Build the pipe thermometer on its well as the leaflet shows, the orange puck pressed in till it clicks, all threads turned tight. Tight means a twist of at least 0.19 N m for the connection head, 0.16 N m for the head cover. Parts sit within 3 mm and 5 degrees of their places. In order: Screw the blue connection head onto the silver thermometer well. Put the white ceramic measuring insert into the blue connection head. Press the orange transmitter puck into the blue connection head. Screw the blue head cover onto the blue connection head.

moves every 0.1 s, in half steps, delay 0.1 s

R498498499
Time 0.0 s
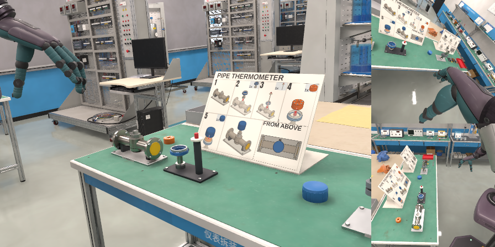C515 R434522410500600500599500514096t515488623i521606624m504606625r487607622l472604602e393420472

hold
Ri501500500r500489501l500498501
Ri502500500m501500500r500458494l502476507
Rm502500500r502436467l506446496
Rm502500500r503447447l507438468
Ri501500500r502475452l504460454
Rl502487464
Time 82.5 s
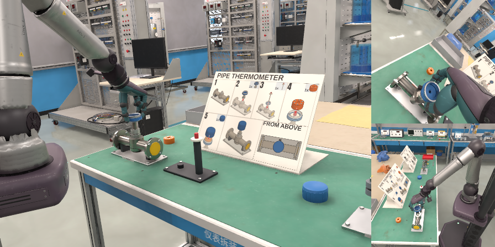C515 R450568538500600499561501579051t514513624i523580625m506579626r489543556l478542551e398458460

R494496499501554498500e445510530
R496498500501564498500
R495498501501590498500
R495496501499616497500e413540581
R495496501499634497500e423550596
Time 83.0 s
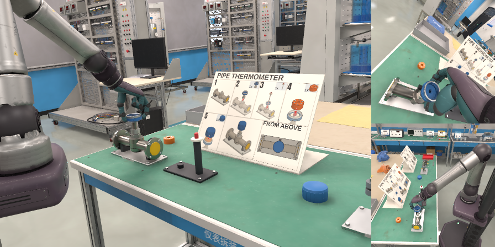C515 R450568538499600500590501543051t515513624i523580625m506579625r489543556l478542551e384462469

R495496501499642497500
R496496502501646498500
R496496502501646498500
R496496502501646498500
R497498501500646500500
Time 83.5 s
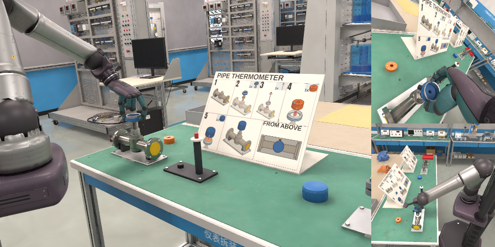C515 R450568538500600500587500450051t515513624i523580625m506579625r489543556l478542551e376475491

R497498501500646500500
R499498502500646500500
R499498502499644502500
R500496500499628502500
R500496500499588502500
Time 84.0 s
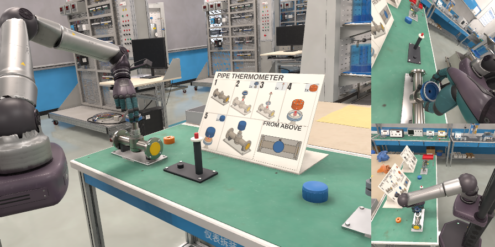C515 R449568538501600500505500400051t516513625i524580625m506579625r489543556l478542551e386489508

hold
Rt502517498i499488499
hold
hold
Rt501515498i499489499m500492498
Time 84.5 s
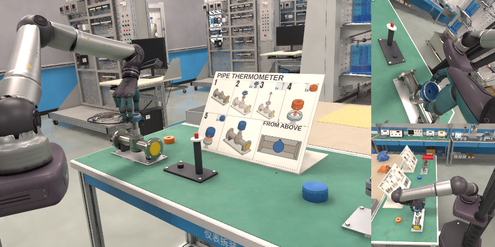C515 R449568539501600499476500403051t516513625i524580626m506579625r489543556l478542551e390492510

Rt501506499i500496499m500497499
R501492498t500499500i500501500m500501500
R501488498500498500500t500497500i500503500m500503500
R499478497500486500500t500495500i500505500m500505500
R499474497500466500500t500490500i500510500m500511500r500498504l500499503
R497478498500428500500t500492500i500508500r500499503
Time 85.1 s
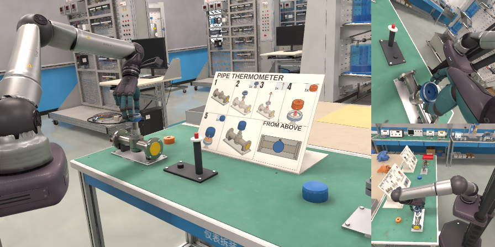C515 R450566539500600500482500402063t515508624i524586626m506585626r490543556l478542551e389490509

R497486498500392500500t500495500m500506500r500498507l501498506
R497494498500366500500t500499500m500501500r500500504l501499504
R498496496498356499500i500499500r500500504l500500503
R499498497498352499500r500500502l500500502
R498498499498350499500r500500502
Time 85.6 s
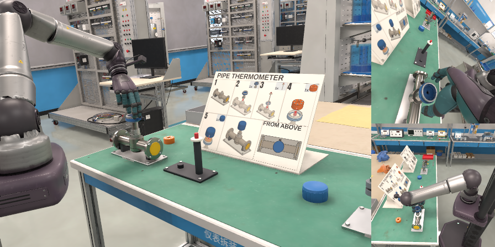C515 R450564538500600500561500421073t515503625i524590626m506591626r490542563l478540557e379478495

R498498499498350499500
R497498498498350499500r500500502l501500501
R497500498500350500500
R495502497500352500500r500499501
R494502499500368500500l500499501
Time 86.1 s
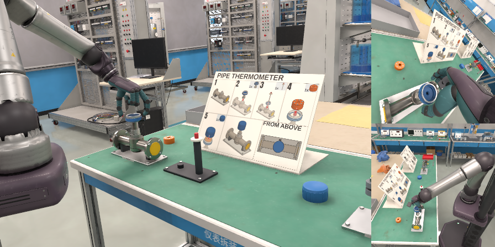C515 R450564539499600499599501511073t515503625i524590626m506591626r490541565l479540559e383463471

R495500497501386498500r500499501
R497498498503402499500
R499498497503414499500
R501496498503428499500
R501496498503438499500
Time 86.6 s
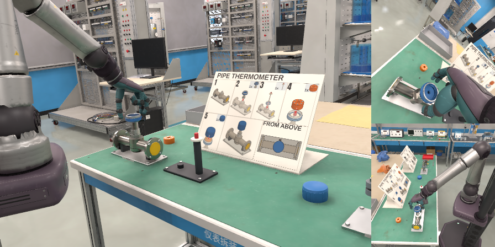C515 R449565539500600499570501572073t515503625i524590626m506591626r490540566l478539560e396458458

R501496498503444499500
R500496496500444500500e546498479
R502496497500442500500
R499498497500438500500
R500498500502432501500
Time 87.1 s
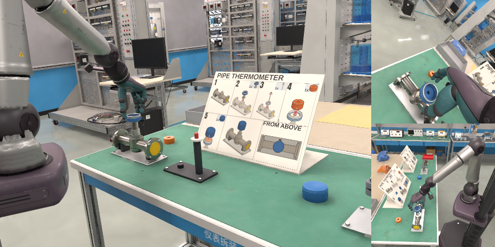C515 R449565538500600498537502593073t515503625i524590626m506591626r490540566l478539560e406457454

R500496500502430501500
R500494500503422499500
R500496500502402501500
R501498498502378501500
R501498498502362501500
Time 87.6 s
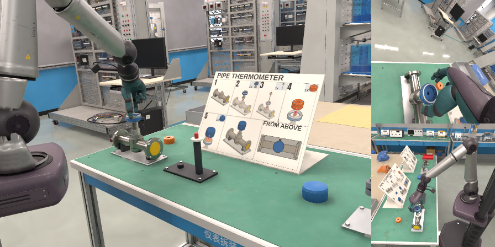C515 R449564539501600498479502598073t515503625i524590626m506591626r490540566l478539560e418460455

R502498497501354503500
R501498494501352503500
R501500494499350502500
R501502494499350502500
R501502494497350501500
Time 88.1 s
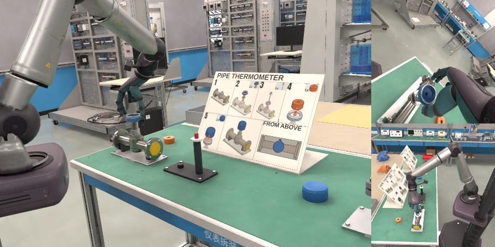C515 R449564539501600501406500534073t515503625i524590626m506591626r490540566l478539560e439470465

R500502496497350501500
R502500497497352498500t500502500i500501500e522562586
R502500497497352498500t500505500i499498500m500498499r500500499
R501502498497358498500i500496500m500496500r501500500
R499514497497384498500t500506500i500497500m500497500r500500499l501500499
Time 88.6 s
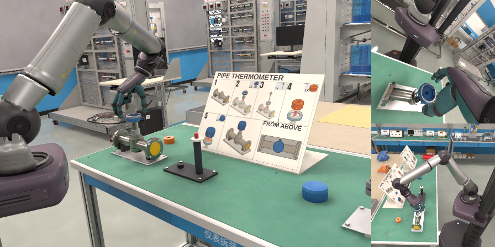C515 R449564539500600501422500438067t515506625i524588626m506589625r490540566l478539560e444482480

R499522497497416498500i500496500m500495500r500500501l501500500
R499522497497452498500t499500500i500498500m500496500r499500500
R499516497t500505500i500497500r500500499
Rt500504500i500496500m500495500r500500499
R499504497501510498500t500504500i500496500m500495500r501500500
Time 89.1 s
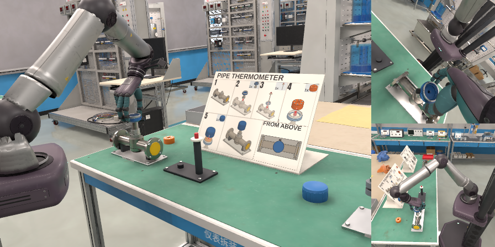C515 R449568539500600499450499414057t515511625i524584626m506583625r490540565l479539559e444484485

R499502497501552498500t500499500i500496500m500495500r500500501
R499500497501596498500t500498500i500495500m500495500
R499498497500630500500i500495500m501500500e513474452
R499498497500644500500t501505500i500499500m500498500
R501498498502650501500t501512499i499496499m500495499r500500497l500501498
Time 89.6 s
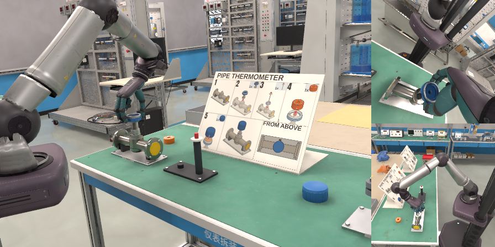C515 R449568538501600499410501456055t515509625i524579626m506579626r490540566l479539560e445481478

R501498498502652501500t501519498i499493499m500492498l501500497
R499496497502652501500t502519498m500492498r500500497
R499496497502652501500t502519498i499491499m500491498r500500497l501500497e435432423
R498496496503652499500t503519498r500500497
R498496496501652498500m500491498l500500498
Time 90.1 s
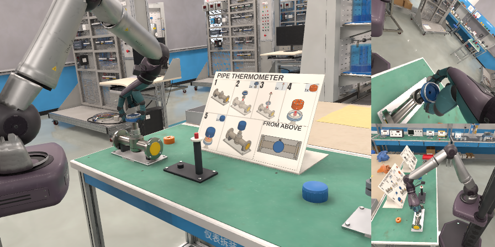C515 R450568539500600499416501555052t513511624i524578625m506578625r490540562l479539555e437469463

R498496496501652498500r500500497l500500498
R498498496503648499500
R499498495503632499500t505520497r500501497l500501498
R499498495503616499500
R497498493501602498500
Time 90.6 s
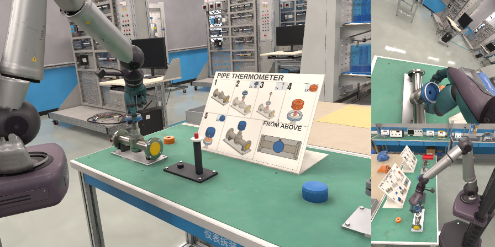C515 R450568539500600499496501600051t513512624i524578625m506578625r490541558l479540553e418460455

R496498495501586498500t505519498r500501498l500501499
R495496497501570498500
R495496497503558499500
R494498499503552499500t504517498i499490499m500489498r499501499l500501499
R494498499501552498500e441500525
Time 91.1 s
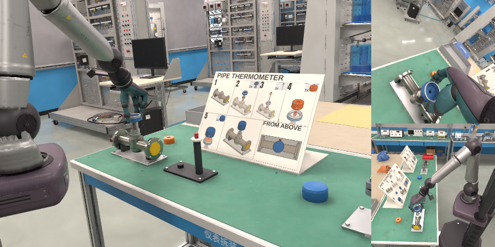C515 R450568538500600499545501589052t514513624i524580625m506579625r490542556l478541551e405458457

R494498499500552500500
R494498499500556500500
R494498499501560498500e428510538
R494498499499564497500
R496496500499566497500
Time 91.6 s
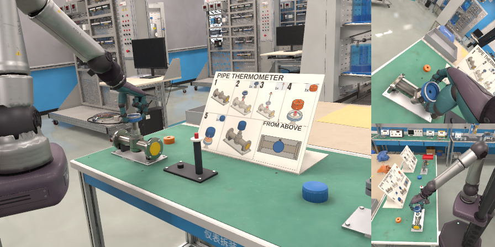C515 R450568538499600500575501566051t514513624i524580626m506580626r490542556l478542551e393459463

R496498500499580497500
R496498500501604498500e426536568
R496496500501628498500e437546584
R496496500500642496500
R496496500499648497500
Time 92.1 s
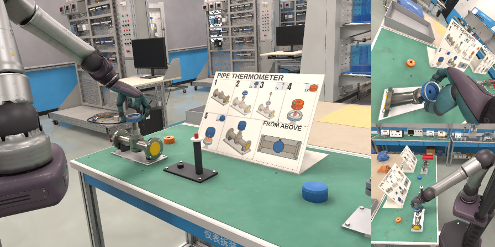C515 R450568538499600500600501500052t515513624i524580626m506579626r490542556l478542551e379466477

R496498500499650497500
R496498500501648498500
R496498502500640500500
R496498502500624500500
R497498501499602502500
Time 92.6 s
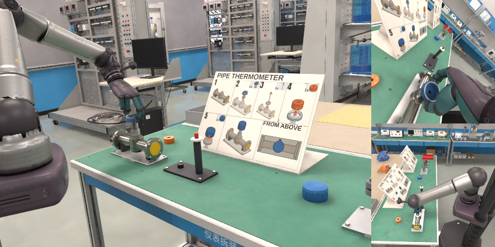C515 R450568538501600500556500417052t515513624i524580626m506579626r490542556l478542551e378481499

R497498501499574502500
R497496501499544502500
hold
hold
hold
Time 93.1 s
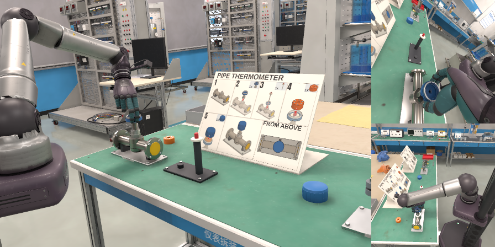C515 R450568538500600499526499403052t516513624i524580626m506579626r490542556l478542551e382486505

hold
R498496499501512498500
R498496499501522498500
R500496500501532498500
R500496500500536500500
R500496500500538500500t500517498m499489497r500501500
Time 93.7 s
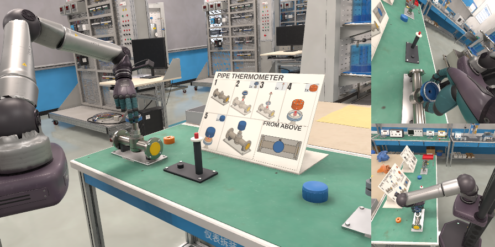C515 R449568538501600500514500401052t516513624i524580626m506579626r490542556l478542551e384488507

R500496500500538500500
R498496499500538500500
R498496499500538500500
R498496499500538500500
R498496499500536500500
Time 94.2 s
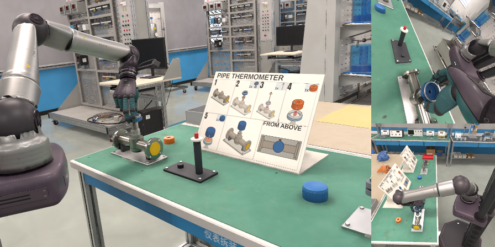C515 R450568538501600499488499401051t514513624i524580626m506579626r490543556l478542551e389491509

R498496499500526500500
R498498499500516500500t505517498
hold
hold
hold
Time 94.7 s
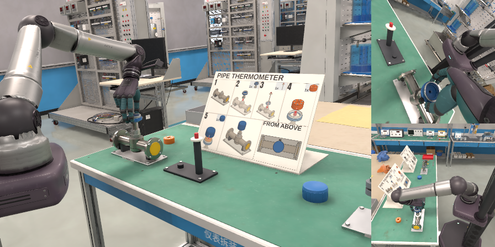C515 R450569538501600499474499403051t513513624i524579626m506579626r490543556l478542551e391492510

R497496498502510501500
R497496498502518501500
R498496499500526500500
R498498499500526500500t506517498
R498496499500520500500
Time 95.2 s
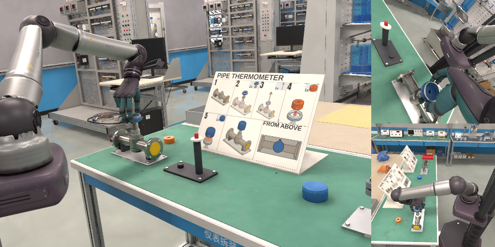C515 R450568538500600500466500406051t513513624i525579626m506579626r490543556l478542551e392492511

hold
hold
R498498499500504500500t507517498
hold
hold
Rt504509500i499495500m500494499
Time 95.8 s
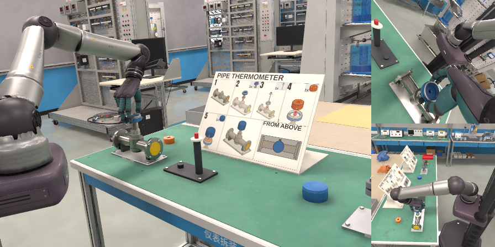C515 R450568539500600499459500409053t512512624i525580626m506580626r490543556l478542551e393493511

Rt499500500i500499500m500499500
Rt500498500i500502500m500502500
Rt500496500i500504500m500504500
Rt501492500i499508500m500509500r500499502l500499501
Rt502494500i499508500r500497503l501497503
R498498496i499504500m500504500r500498506l500499504
Rt502500500m500500499r500499504l501499503
Rr500500503l500501504
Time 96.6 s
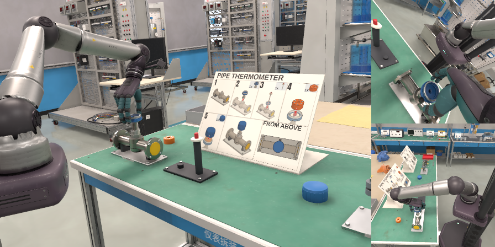C515 R450568539500600499459500409068t514505624i524589626m506589626r490540560l478540554e393493511

Rr500500502l501499504
R499488497r500500502l501499504
R499472497r500500502
R503448495500492500500t500512500i500490499m500488500r500500503
R507428488500478500500
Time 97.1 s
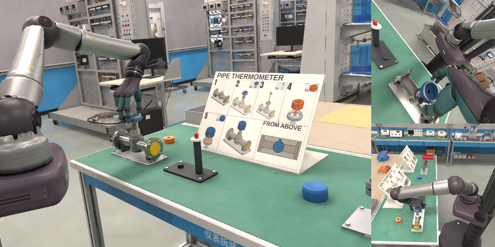C515 R450566539500600499459500409067t515506624i524588626m506587625r490540564l479539559e393491510

R526428469500460500500t500511500i500489500m500488500
R551442442500442500500t500510500i500488500m500488500
R578464418500430500500t500509500i500488500m500490500
R594482403500420500500t500509500i500494500m500495500
R601492395498416499500t500503500i499496500m500497500
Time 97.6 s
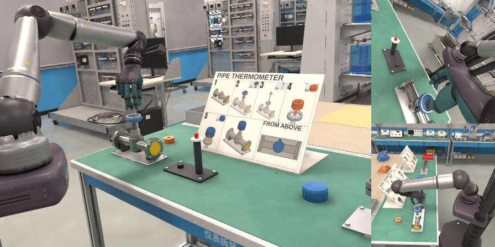C515 R458555530500600500490500400030t515523625i524569625m506568625r490540566l479539559e392482502

R606496391498414499500i499499500
R606498391498414499500t500504498i499496499m500496499r500500499l500500499
R607498389498414499500t500501500i500499500m501500500r500500501l500501500
R606498391498414499500t500507498i500497499m500498499r500500499
R604498390499414497500t501511498i500495499m500496499r500500497l500501498
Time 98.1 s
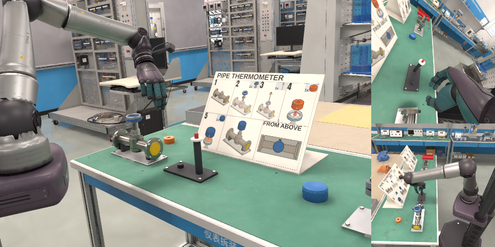C515 R479554509499600500547500412023t515528624i523566625m506565625r490540566l479539559e394470487

R599498394499418497500t500499500i500501500m500501500r500500501l500500501
R593500402499424497500m500502501r500500501l500499501
R579508417499432497500l500500501
R560522436501444498500t500497501l501500500
R541532455501456498500
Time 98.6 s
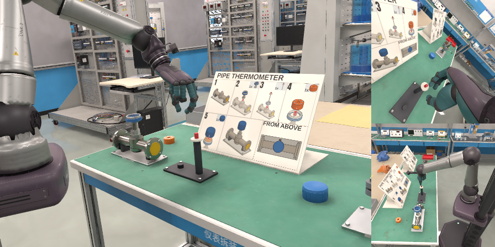C515 R498555490500600499585500447024t515528624i523566625m506566625r490540566l478539559e400462473

R524534472501470498500
R511526486
R504516493501492498500
hold
hold
